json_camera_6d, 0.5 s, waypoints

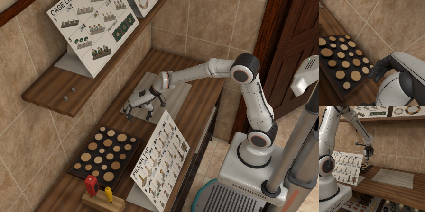R -108 61 1772, -4 68 74, -100 -3 -3, 70, tips 21 21 177, 34 112 178, 9 112 178, -14 57 94, -30 55 85. Base. Camera 1523, 1 -67 -74
{"arm": {"position": [-0.108, 0.061, 1.772], "rotation": [-0.001, 0.737, -0.676, -0.999, -0.030, -0.031], "gripper": 0.070, "thumb": [0.021, 0.021, 0.177], "index": [0.034, 0.112, 0.178], "middle": [0.009, 0.112, 0.178], "ring": [-0.014, 0.057, 0.094], "little": [-0.030, 0.055, 0.085]}, "base": [0.000, 0.000, 0.000]}

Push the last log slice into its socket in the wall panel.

{"done": true}
